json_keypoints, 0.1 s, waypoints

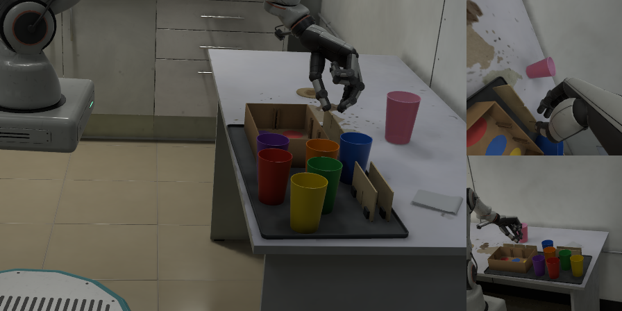R 777 179 120, 4 -54 -84, 100 9 -1, 18, tips 21 47 177, 34 86 178, 9 86 178, -14 57 94, -30 55 85. Camera 452 -1637 739, 4 92 -39, 100 -2 6
{"arm": {"points": [772.3, 244.3, 220.9, 758.3, 177.4, 120.5, 796.0, 180.9, 120.0], "thumb": [21.5, 47.0, 176.8], "index": [33.5, 86.1, 178.0], "middle": [8.7, 86.4, 177.7], "ring": [-14.0, 57.2, 93.9], "little": [-29.9, 55.4, 85.0]}}

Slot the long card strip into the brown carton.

{"arm": {"points": [777.9, 245.3, 213.5, 766.7, 178.2, 112.8, 804.4, 182.1, 113.2], "thumb": [21.7, 47.0, 176.8], "ring": [-14.1, 56.8, 93.2], "little": [-29.4, 55.4, 85.1]}}
